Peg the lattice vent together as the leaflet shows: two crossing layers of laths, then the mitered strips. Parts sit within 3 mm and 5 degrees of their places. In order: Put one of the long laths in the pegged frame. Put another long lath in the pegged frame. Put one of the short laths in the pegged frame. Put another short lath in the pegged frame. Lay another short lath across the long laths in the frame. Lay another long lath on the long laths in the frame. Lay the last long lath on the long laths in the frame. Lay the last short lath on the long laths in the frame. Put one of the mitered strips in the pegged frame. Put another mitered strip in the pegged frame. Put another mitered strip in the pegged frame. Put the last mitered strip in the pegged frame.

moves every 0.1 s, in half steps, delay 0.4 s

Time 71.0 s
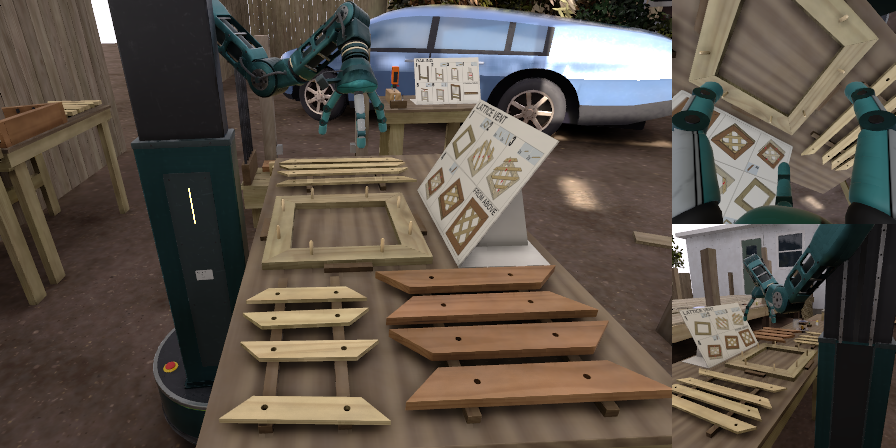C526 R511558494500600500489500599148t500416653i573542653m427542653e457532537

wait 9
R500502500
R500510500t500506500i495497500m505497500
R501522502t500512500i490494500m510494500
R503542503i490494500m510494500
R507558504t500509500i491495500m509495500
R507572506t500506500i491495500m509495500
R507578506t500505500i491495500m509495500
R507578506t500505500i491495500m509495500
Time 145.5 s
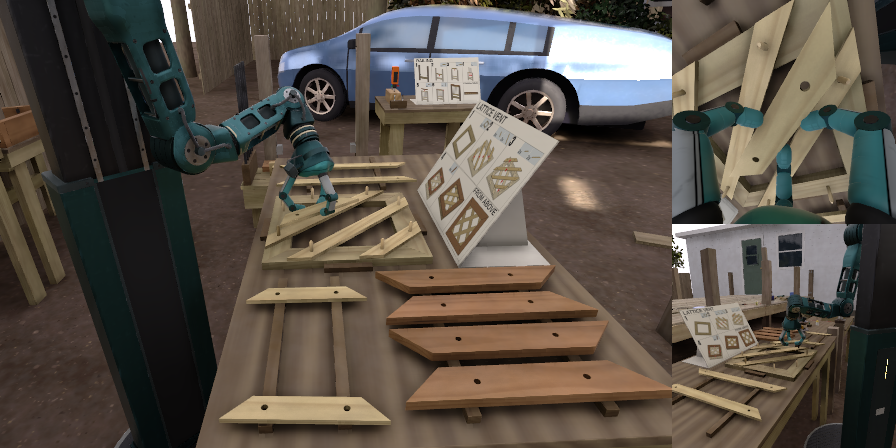C526 R487596470506599490437512577044t500466637i524514635m476514635e433548437

R463506588498492499500
R477506553
R489506524
R497504508
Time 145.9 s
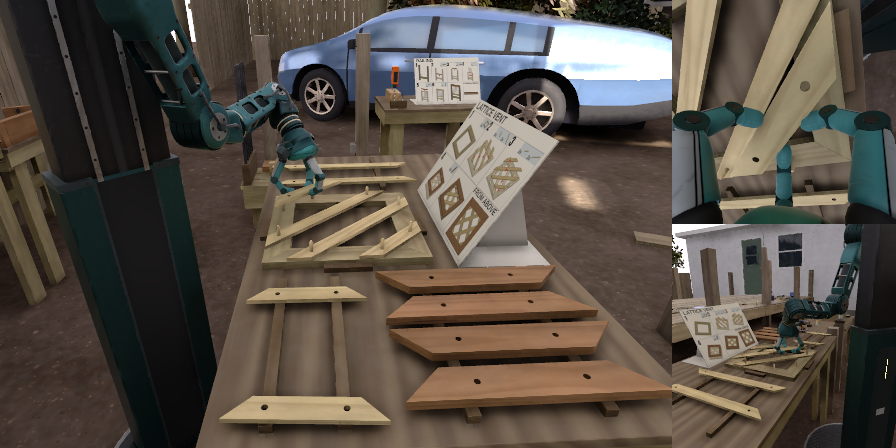C526 R478597497510599487430517569044t500466637i524514635m476514635e435542456

R500504500
R501502498
hold
hold
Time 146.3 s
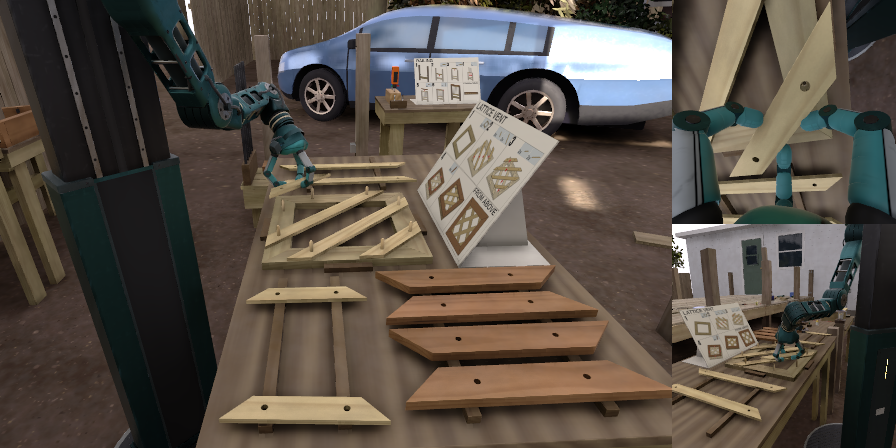C526 R473598510512598486427518566044t500466637i524514635m476514635e435537467

R500504500
R501508498502500501500
R501512498503498502500
R500516497503498502500
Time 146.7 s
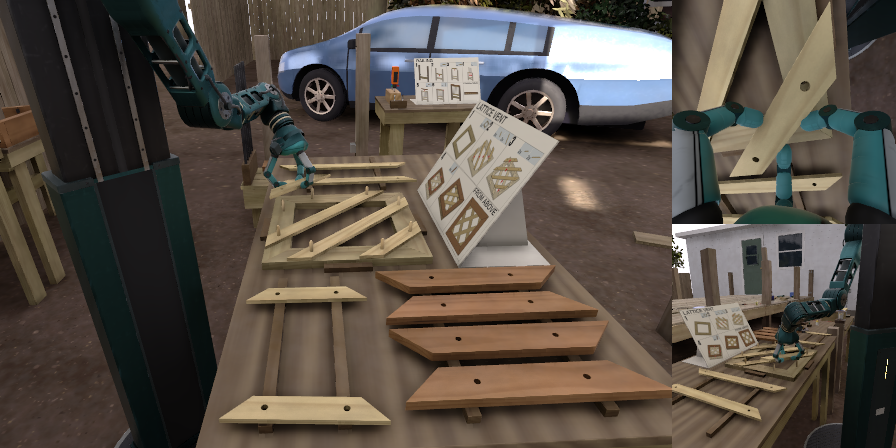C526 R473599511511598486427518566044t500466637i524514635m476514635e435537467

R500516500503500502500
R500514500
R499512502
R500512500
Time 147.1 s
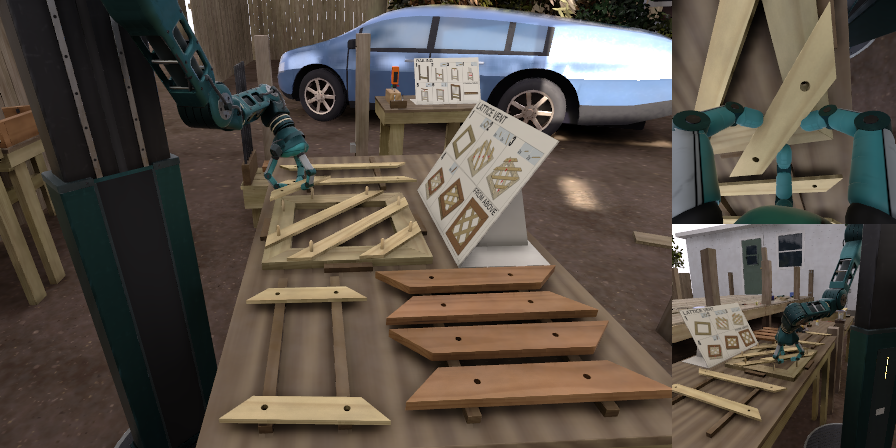C526 R473600510511599487427516566044t500466637i524514635m476514635e435537467

R500510500
R500510500
R500508500
R500506500
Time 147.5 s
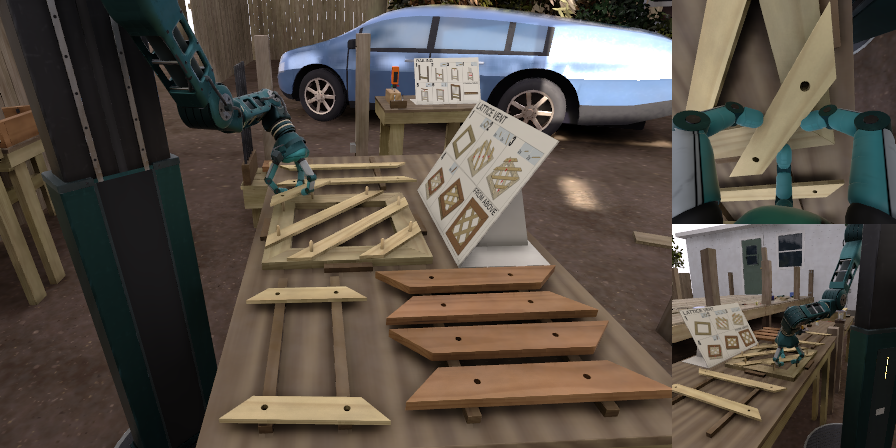C526 R473603510509599489427515567044t500466637i524514635m476514635e435537467

hold
hold
hold
R500506500
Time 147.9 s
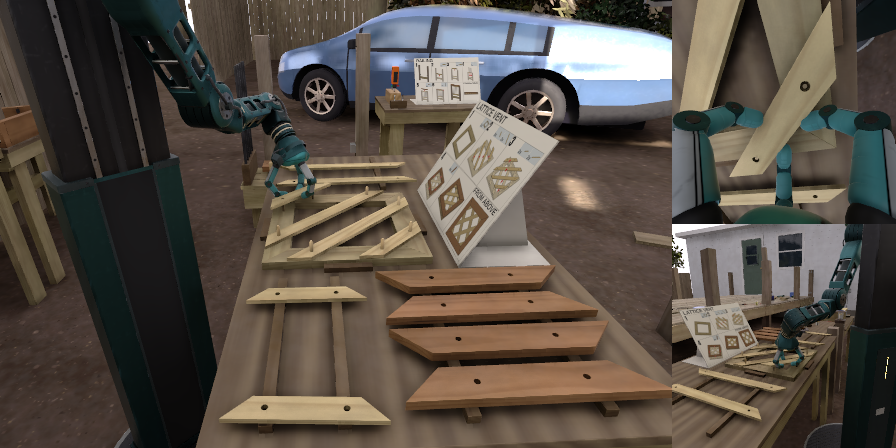C526 R473606510509599489427515567043t500466637i524514635m476514635e435537467

R500512500
R500518500
R500520500t500508497i495497498m505497498
R498518499t500506500i498499501m502499501
R500510500t500501505i504502506m496502506
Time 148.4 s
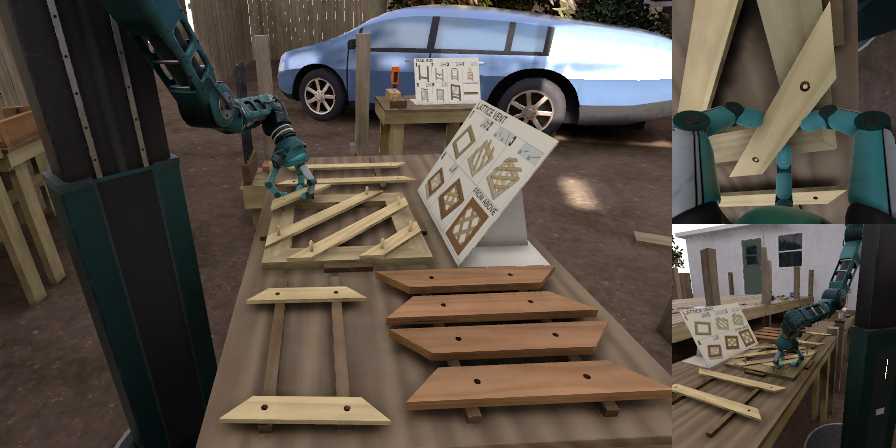C526 R473606510509599489427515567043t500466637i524514635m476514635e435536467

Rt500498506i508505509m492505509
R500500500t500495505i509505508m490506509
R500502497i510506508m489506509
R500502497i511506507m488507507
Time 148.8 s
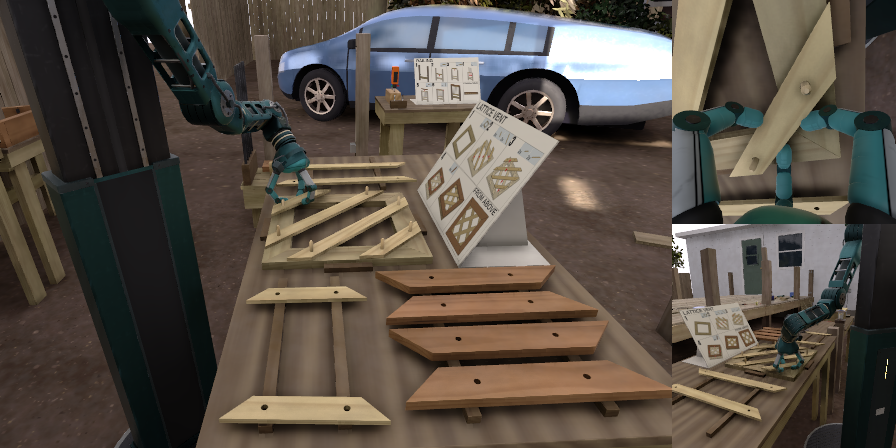C526 R473610510509599489427515567044t500466637i524514635m475514635e436536469

Rt500499501i511506506m488507507
Rt500501501i511506505m488507506
R498510499497500500500t500501500i511506504m488507505
Ri511506504m487507505
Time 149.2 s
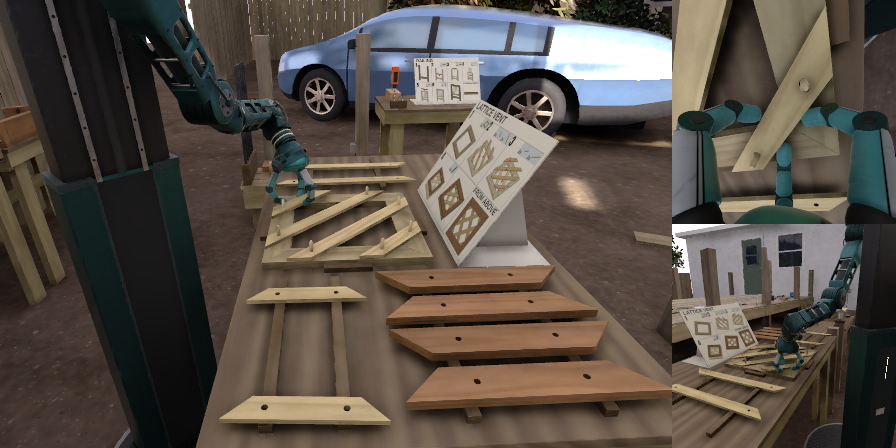C526 R473609511510599489427514567051t500462644i528516641m473516641e436536469

Ri511506503m487508504
Rm486508504
R497504498
R498492496m486508504
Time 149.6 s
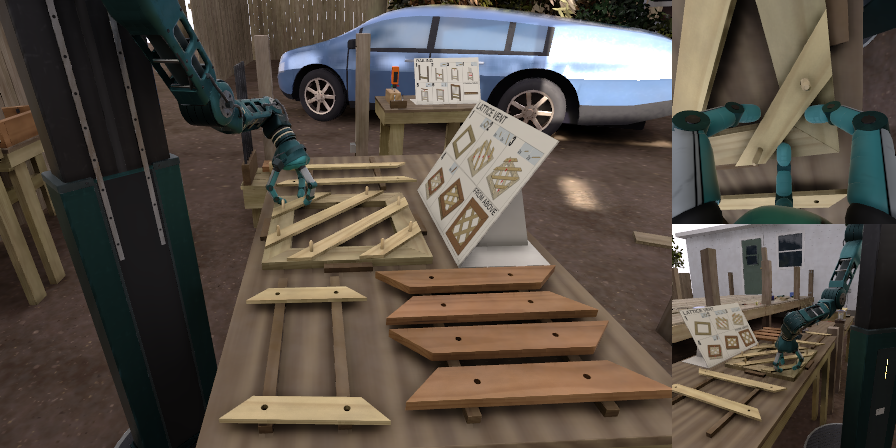C526 R473608511509599489427514567056t500462645i531518645m470517644e436536468

R500472490
R503452480500498500500t500502498i497498498m500500498
R506446449502496501500t500503499i491495500m510494499
R509454416500494503500t500509497i482490497m520488496
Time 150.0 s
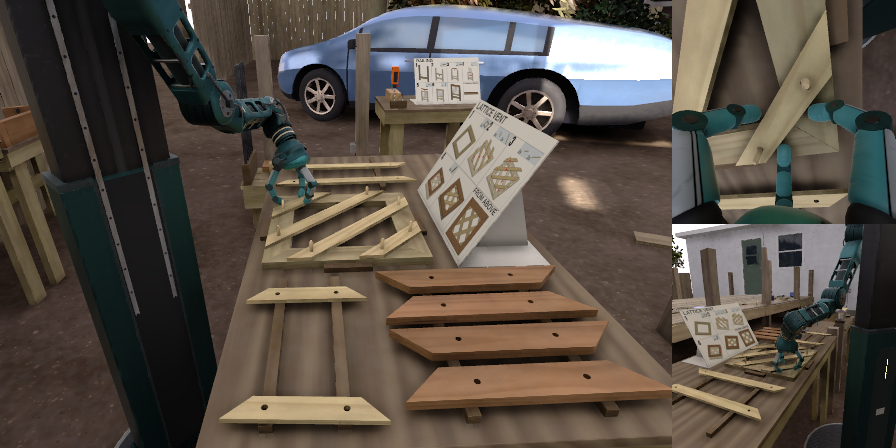C526 R473607511509599489427514567062t500462644i536521646m466519645e436536468

R514468387500494503500t500500499i494497497m507496497
R516478374503492502500t500504499i490494496m511494496
R515486368503492502500t500509497i485492493m515491493
R515490368502492504500t500516493i479488489m521488489
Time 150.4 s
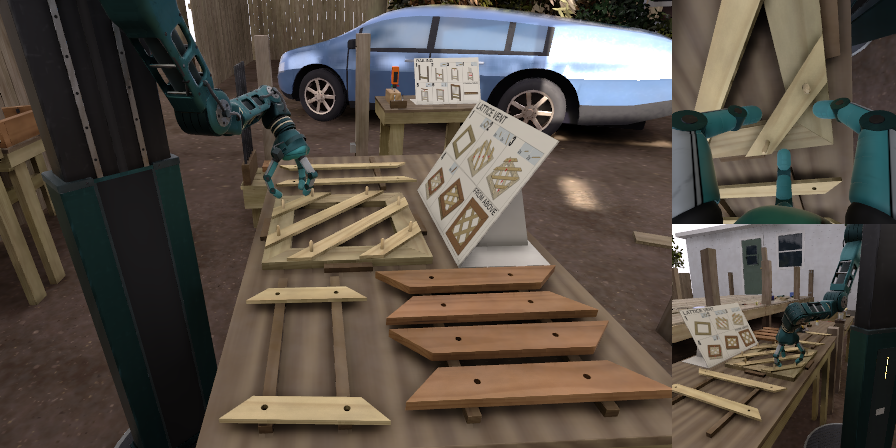C526 R473599506509599490426513566067t500464643i538522646m461523646e434540461

R515494368502492504500t500494501i508504501m493504501
R517496367503492502500t500492500i508505497m492505497
R517500367503492502500t500489501i516509502m484509502
R515504368503492502500t500495501i509505502m491505502
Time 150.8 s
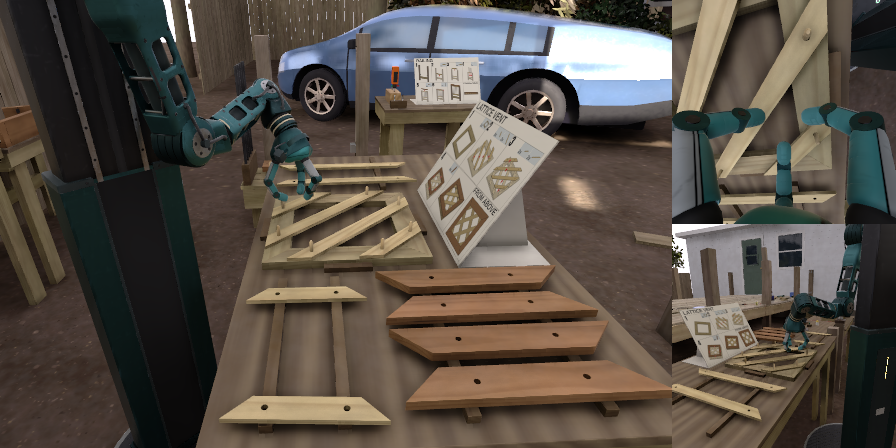C526 R477594482507599493422510562041t500470641i524514643m476514642e429548439

R514508370502492501500t500496502
R516510371500490503500
R517514369500490503500
R517518372503492502500
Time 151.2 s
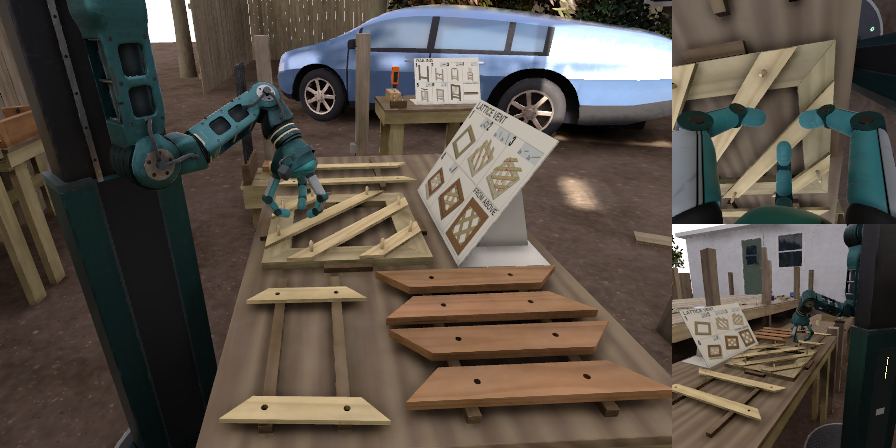C526 R480593454504600496418506557044t500468640i525514638m475514638e419550420

R516522384502494501500
R513522401500494500500
R508520433500496500500
R507516465
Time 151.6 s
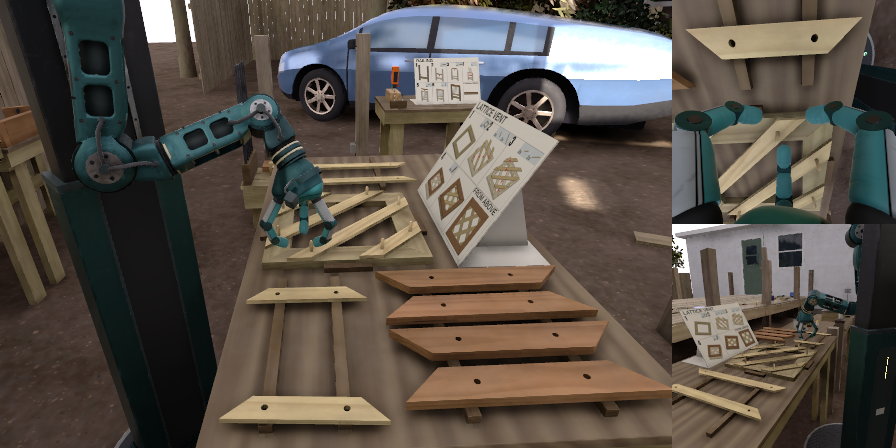C526 R483595427501600498414502552056t500464642i531518642m469518642e406549418

R504510488
hold
R500502500
hold
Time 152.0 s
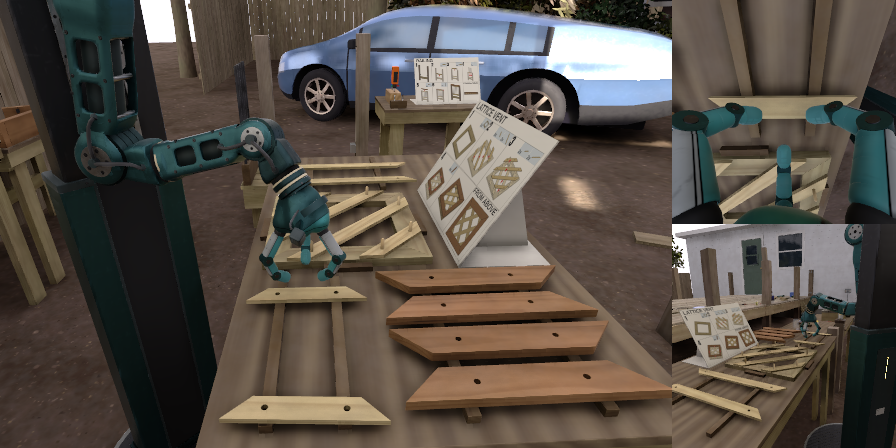C526 R486599407500600501412500548056t500464642i531518642m469518642e405549425

hold
hold
R500510500
R498524499499498502500
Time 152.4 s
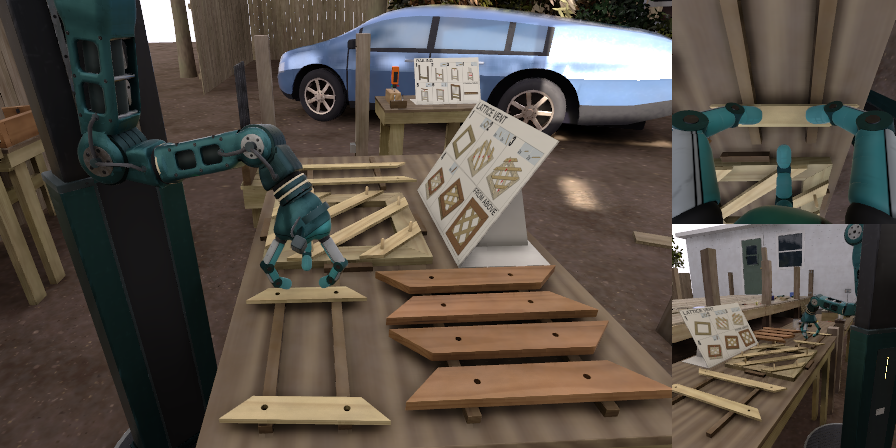C526 R486601406500600500412500548056t500464642i531518642m469518642e406549426

R498536499
R500542500
R500534500
R500522500t500502498i498499496m502499496
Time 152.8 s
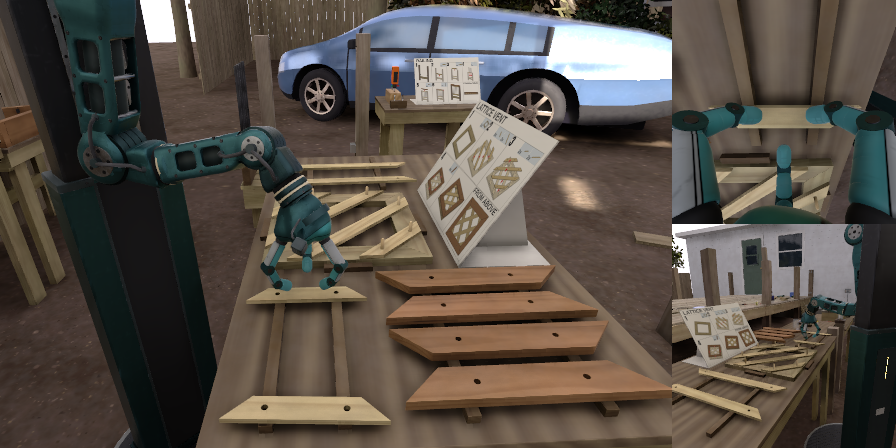C526 R486602406500600500412500548056t500464642i531518642m469518642e406549426

R500514500t500503498i499499500m501499500
R500512500t500505498i496497499m504498499
R500510500t500502497i500500499m500500499
R500510500t500500501i497498498m503498498
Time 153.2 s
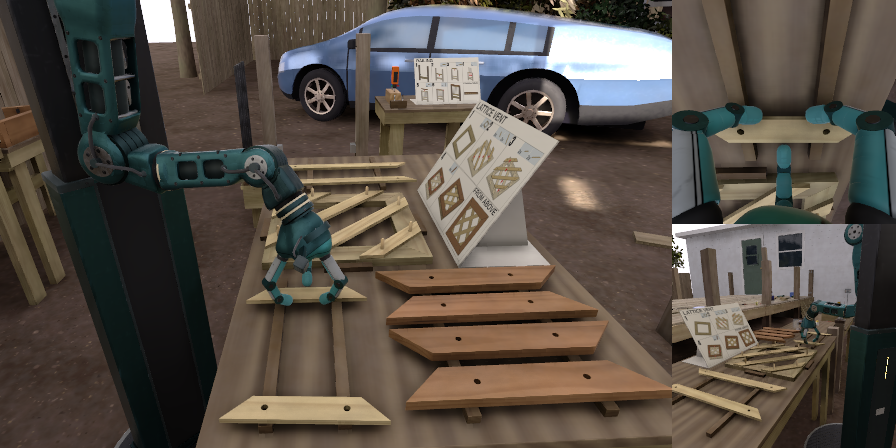C526 R486609406499600500412500547056t500464641i531518642m469518642e406549426

Rt500501501i496498497m505497497
Ri496498499
Rt500503499i497498498m505497498
Rt500502498
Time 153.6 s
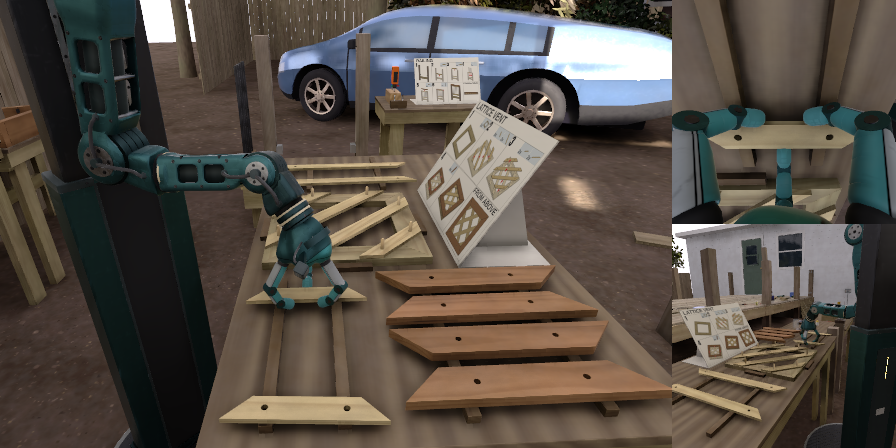C526 R486612406500600500412500547050t500468638i529517640m470517640e406549426

Ri497498497m505497497
Ri497498498
hold
hold
R500496500
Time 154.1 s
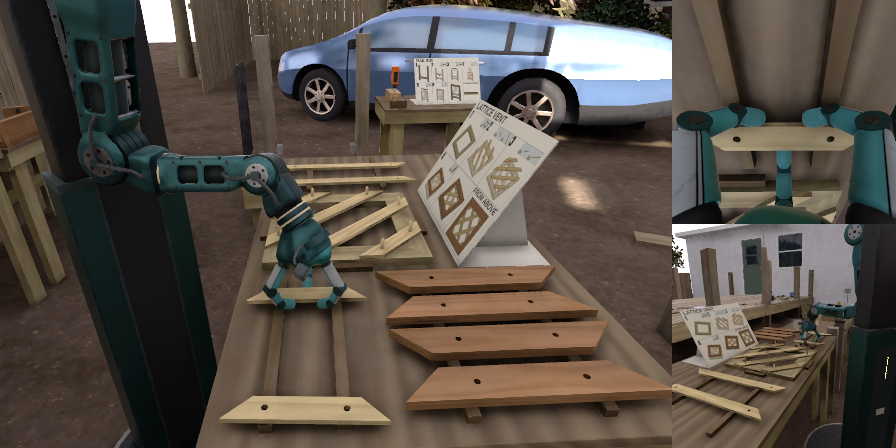C526 R486612406500600500412500547048t500468640i527516639m471517639e406549426

R500490500
R501474498500502500500
R501458496500504500500
R500448487500516500500
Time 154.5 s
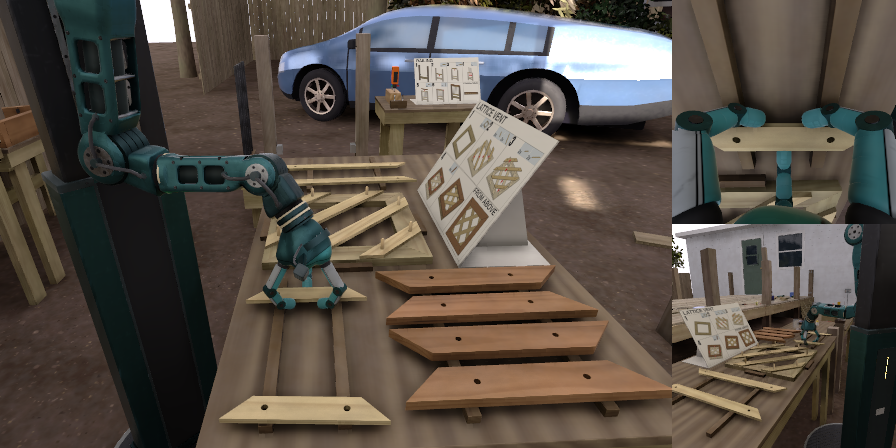C526 R486612406500600500412500547048t500468639i527516638m471517638e406549426

R498450476500528500500
R499458462500544500500
R499468452500554500500
R499476449500558500500
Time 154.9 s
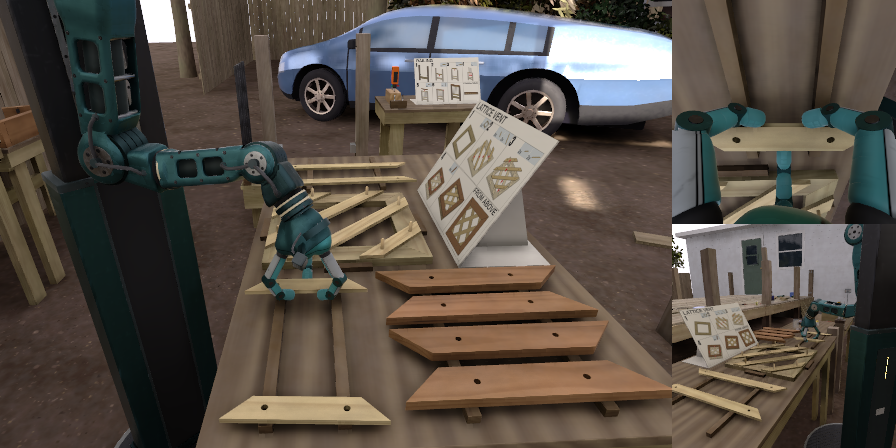C526 R486606405500600500413500550048t500468639i527516638m471517638e406549426

R497480448500560500500
R497482448499560502500
R497484448499560502500
R496488446499558502500
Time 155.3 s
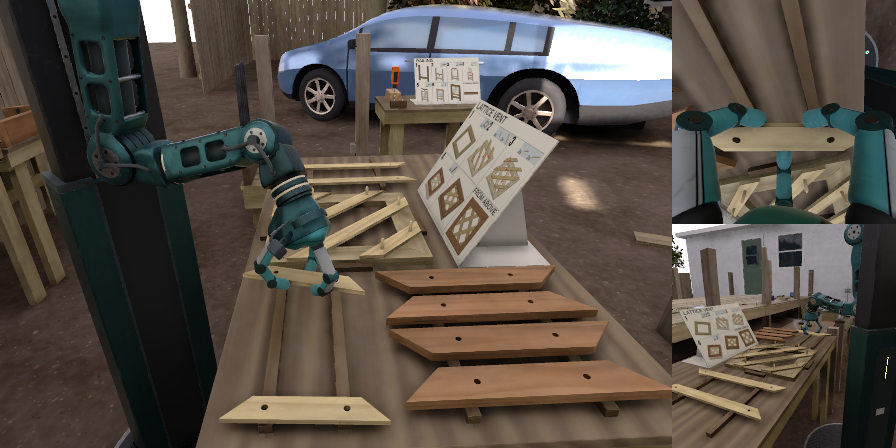C526 R486598397500600500434500575048t500468639i527516638m471517638e410549426

R497492448499558502500
R497494448499560502500
R497496448500560500500
R497498448500558500500
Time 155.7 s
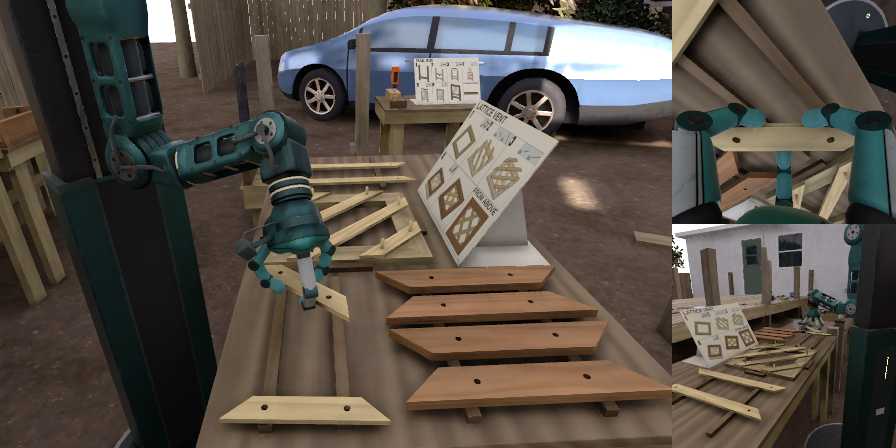C526 R485594386500600500472500596048t500468639i527516638m471517638e418550424

R497500448499558502500
R497502448499560502500
R497506448499560502500
R496510449500556500500
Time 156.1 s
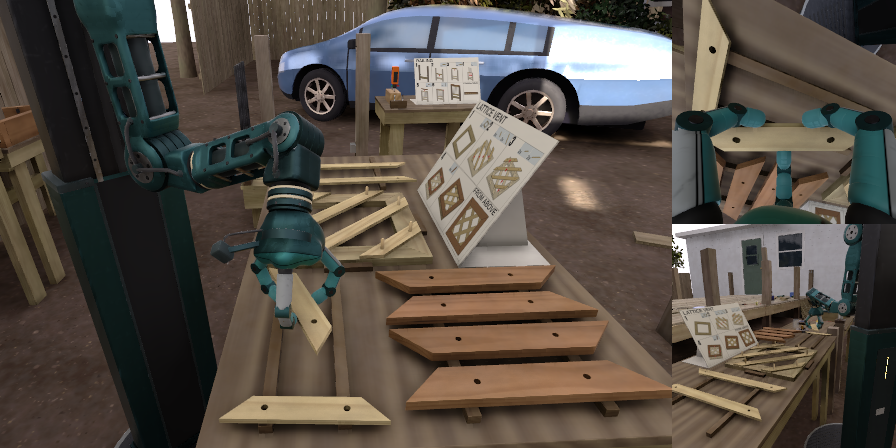C526 R485593375501600500515500599048t500468639i527516638m471517638e428550420

R497512455500552500500
R498512466500540500500
R500510477499526502500
R499504489499512502500
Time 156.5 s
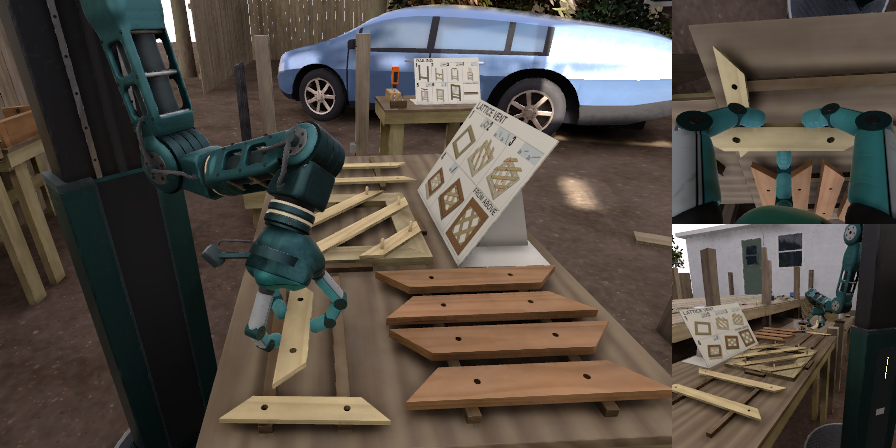C526 R484594364500600500555500584048t500468639i527516638m471517638e437548414

R500500497500504500500
hold
hold
hold
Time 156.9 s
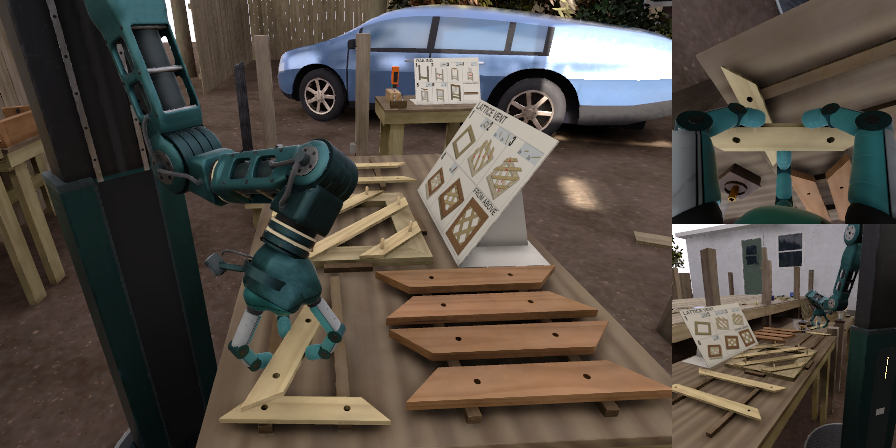C526 R484597357500600500575500567048t500468639i527516638m471517638e443546408

B493500508
B482500521
B469499537
R495494509 B458498550
R495494509 B448497561
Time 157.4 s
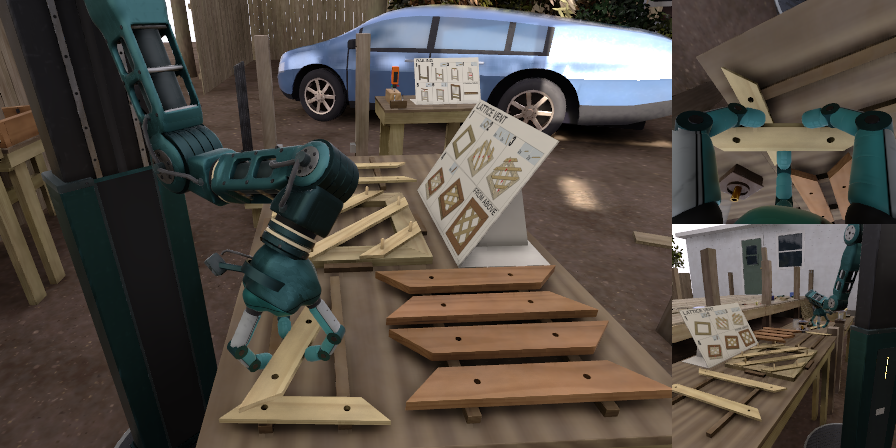C526 R484597357500600500575500566048t500468639i527516638m471517638e444546407

B441496569
B437496574
R499500498 B436496575
B438496573
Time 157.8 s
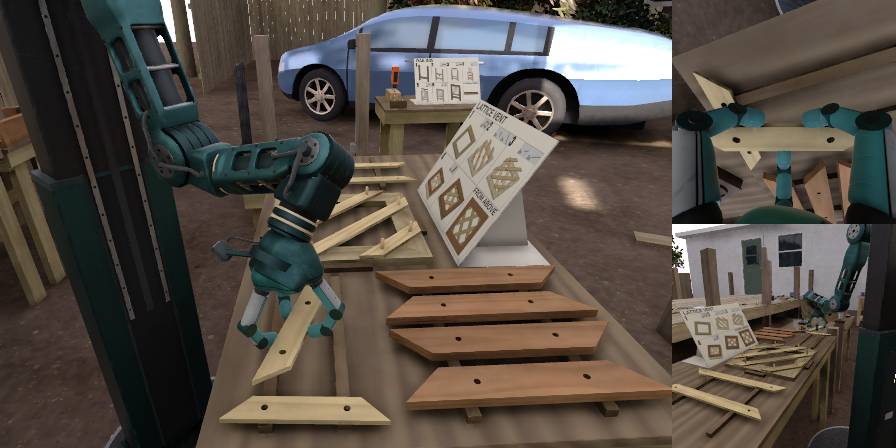C526 R483597372500600500568500573048t500468639i527516638m471517638e438546418

B442496569
B450497559
B460498546
B471499533
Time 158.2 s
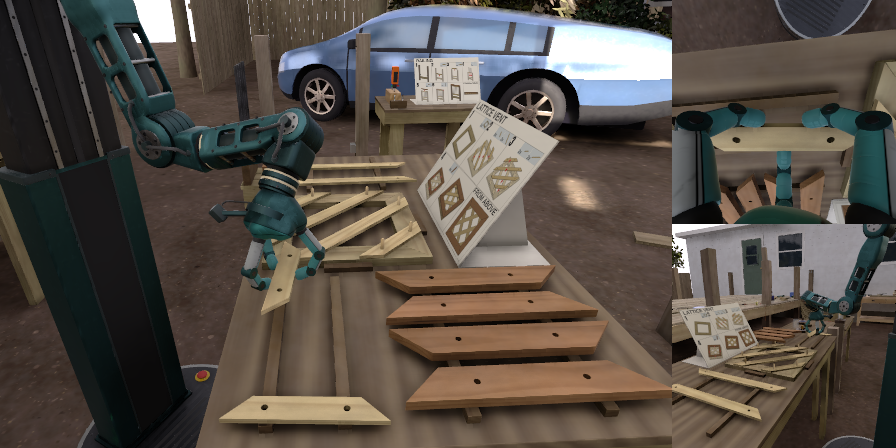C526 R474597405500600500552500586048t500468639i527516638m471517638e421546441

R506504495 B484499518
B498499509
R505504496 B510500512
B522500526
